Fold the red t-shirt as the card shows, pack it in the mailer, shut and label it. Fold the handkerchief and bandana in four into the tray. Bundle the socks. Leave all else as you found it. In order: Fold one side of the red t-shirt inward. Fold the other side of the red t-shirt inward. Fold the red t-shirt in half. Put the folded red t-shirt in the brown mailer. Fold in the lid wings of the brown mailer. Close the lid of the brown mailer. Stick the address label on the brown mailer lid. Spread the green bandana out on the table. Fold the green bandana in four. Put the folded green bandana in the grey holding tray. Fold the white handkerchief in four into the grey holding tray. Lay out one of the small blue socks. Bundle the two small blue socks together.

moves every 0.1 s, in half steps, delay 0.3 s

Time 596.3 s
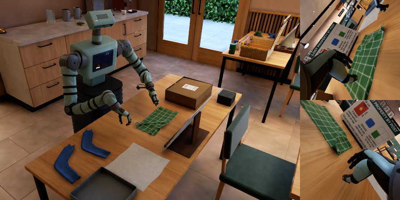C530 R465727569502600498594497465031t508518604i518568605m503556605e375714587 L514722622524595481461527588031t508482604i518433605m504444606e492706723

hold
R506492514500494500500t505498501i500495500m500506500 L504494504501504501500t505502500i500505500m500494500
R514488529500488500500m500507500 L510488510503508506500
R520484546501482501500t504498500 L519484515506512508500
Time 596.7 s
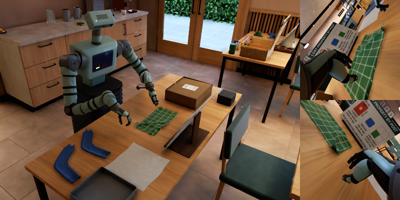C530 R465727569502600498594497466031t508518604i518568605m503556605e375714587 L514721623524595481461528588031t508482604i518433605m504444606e492706723

R527478558501478501500m500502500 L525480520507514510500t501501500i500501500
R535474568500472503500 L530478520508518512500
R541474574501470501500 L535478519509520514500
R544474573501468501500 L536478517509520511500
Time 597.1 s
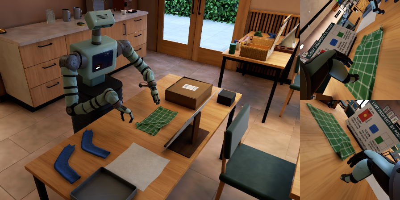C530 R469724578502600499597498478034t513516605i518563605m503563605e380713587 L518719626517597483468522592033t513484604i518437605m504438606e499700726

R545476575501468501500 L534478513507520510500
R546476573501470501500e559480492 L534480507506520508500
R546478571501468501500e559472481 L533484506506520508500
R548480572503468500500e561464475 L531486502504520507500
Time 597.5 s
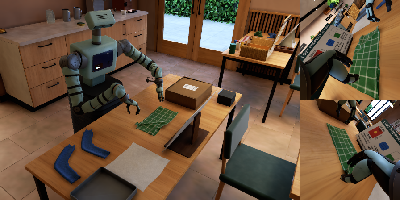C530 R479719595500600499600500502034t513516604i518563605m503563605e393711588 L526715629506599488481513597034t513484604i518437605m504438606e509688729

R551480572501468499500e563456474 L532488497503518506500
R555480567501468499500e568446471 L532488495503518503500
R559482563503468500500e574432468 L535488492504520501500
R564484560503470500500e578424475 L538490489506520500500
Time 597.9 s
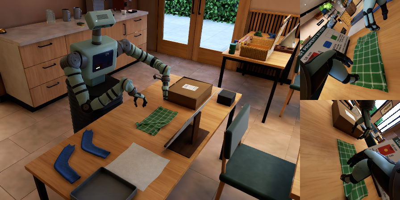C530 R491716611499600499596501526034t513516604i518563605m503563605e407703583 L533712630499600491495509599034t513484604i518437605m504438606e514682726

R569482558503470497500e579420492 L538490486506520500500
R571482556503468497500e576434521 L539490484507520498500
R573484551501470499500 L539490482506518497500
R570486549501472499500 L536492479504516496500
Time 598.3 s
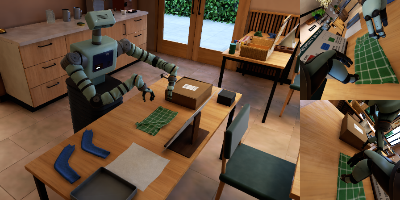C530 R506713625499600499587501549034t513516604i518563605m503563605e424687579 L542711627497600495511506599034t513484604i518437605m504438606e518678718

R564486543503474497500 L533494479504516496500
R551490534501480496500e544456552 L525494482504512496500
R533494523500488497500e532458536 L515494487503508497500
R517492511500494497500 L505496494
